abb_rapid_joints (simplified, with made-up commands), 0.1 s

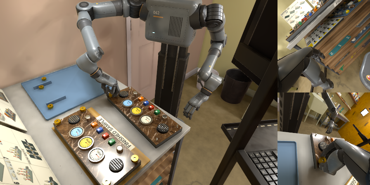R joints 66 68 -81 103 122 -59 -82, 482 -169 928, 1 -1 -100, -41 91 -1, 17, tips 15 30 123, 25 66 124, 6 63 123, -13 42 57. L joints -52 17 -9 132 32 -47 -37, 252 251 782, 0 0 -100, -87 50 0, 80, tips 17 2 123, 28 -94 124, 6 -95 125, -17 -96 121. Torso joints 736. Base. Camera 1131 314 1533, -72 -35 -60, -44 90 1
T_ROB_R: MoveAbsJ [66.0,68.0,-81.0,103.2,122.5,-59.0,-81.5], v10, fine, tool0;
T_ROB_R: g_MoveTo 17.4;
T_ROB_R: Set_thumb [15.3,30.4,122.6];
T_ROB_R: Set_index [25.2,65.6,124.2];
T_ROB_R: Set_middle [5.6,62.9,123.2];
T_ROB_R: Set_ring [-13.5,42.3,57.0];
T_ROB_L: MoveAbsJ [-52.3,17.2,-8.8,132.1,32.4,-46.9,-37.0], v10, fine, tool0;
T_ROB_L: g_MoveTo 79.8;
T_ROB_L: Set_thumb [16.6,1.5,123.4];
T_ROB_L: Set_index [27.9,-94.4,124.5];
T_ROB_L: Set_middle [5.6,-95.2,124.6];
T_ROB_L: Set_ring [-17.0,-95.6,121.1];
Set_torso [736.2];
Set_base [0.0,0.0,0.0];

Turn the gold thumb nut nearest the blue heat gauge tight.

T_ROB_R: MoveAbsJ [65.9,76.0,-85.8,114.6,112.9,-38.7,-53.6], v500, fine, tool0;
T_ROB_R: g_MoveTo 2.4;
T_ROB_R: Set_thumb [21.1,59.0,110.7];
T_ROB_R: Set_index [24.2,51.6,119.9];
T_ROB_R: Set_middle [5.6,52.2,118.8];
T_ROB_R: Set_ring [-13.3,41.5,57.6];
T_ROB_L: MoveAbsJ [-52.2,17.2,-8.8,131.8,32.4,-46.7,-37.1], v20, fine, tool0;
T_ROB_L: g_MoveTo 80.2;
T_ROB_L: Set_thumb [16.2,1.4,123.5];
T_ROB_L: Set_middle [5.6,-94.5,124.6];
T_ROB_L: Set_ring [-16.5,-95.5,121.1];
Set_torso [737.1];
